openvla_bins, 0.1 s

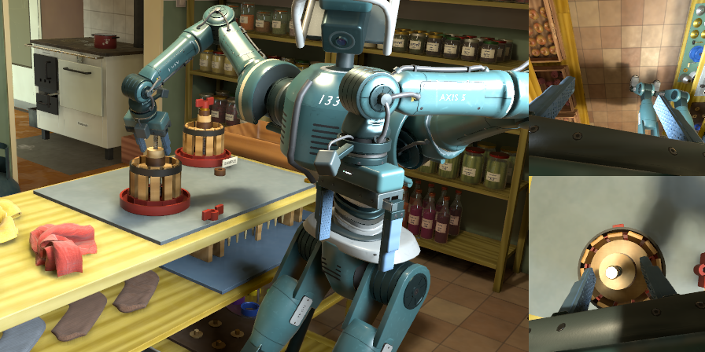R -297 -75 1789, 10 69 71, 96 13 -26, 62. L 120 94 893, -6 95 29, -61 -27 75, 110. Base. Camera 1446, 6 -95 -29

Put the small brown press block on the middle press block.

128 121 124 125 132 132 144 128 128 128 128 128 128 255 128 128 128
